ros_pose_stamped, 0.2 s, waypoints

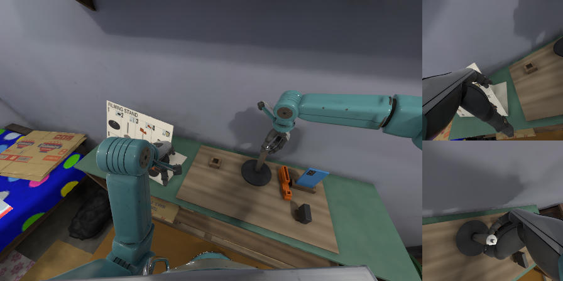R 489 -245 192, -12 40 -91, 28 -86 -42, 23, tips 15 27 124, 22 66 125, 4 64 125. L 392 130 236, 0 0 -100, -100 1 0, 96, tips 15 12 123, 21 -106 124, 4 -106 125. Base. Camera 124 -3 639, 69 -2 -73, -3 -100 0
right_pose: {position: {x: 0.4893, y: -0.2452, z: 0.1917}, orientation: {x: -0.964, y: -0.154, z: 0.030, w: 0.214}}
right_gripper: {position: 0.0232}
right_thumb: {thumb_x: 0.0150, thumb_y: 0.0272, thumb_z: 0.1242}
right_index: {index_x: 0.0216, index_y: 0.0665, index_z: 0.1246}
right_middle: {middle_x: 0.0035, middle_y: 0.0644, middle_z: 0.1251}
left_pose: {position: {x: 0.3916, y: 0.1305, z: 0.2364}, orientation: {x: 0.704, y: -0.710, z: 0.000, w: 0.001}}
left_gripper: {position: 0.0960}
left_thumb: {thumb_x: 0.0152, thumb_y: 0.0120, thumb_z: 0.1231}
left_index: {index_x: 0.0212, index_y: -0.1057, index_z: 0.1242}
left_middle: {middle_x: 0.0041, middle_y: -0.1062, middle_z: 0.1253}
base: {forward: 0.0000, left: 0.0000, turn_left: 0.000}

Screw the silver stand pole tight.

right_pose: {position: {x: 0.4895, y: -0.2454, z: 0.1908}, orientation: {x: -0.975, y: 0.055, z: -0.012, w: 0.216}}
right_gripper: {position: 0.0084}
right_thumb: {thumb_x: 0.0170, thumb_y: 0.0353, thumb_z: 0.1222}
right_index: {index_x: 0.0206, index_y: 0.0625, index_z: 0.1236}
right_middle: {middle_x: 0.0047, middle_y: 0.0592, middle_z: 0.1234}
left_pose: {position: {x: 0.3913, y: 0.1297, z: 0.2361}, orientation: {x: 0.707, y: -0.707, z: 0.000, w: 0.000}}
base: {forward: -0.0002, left: 0.0003, turn_left: 0.000}
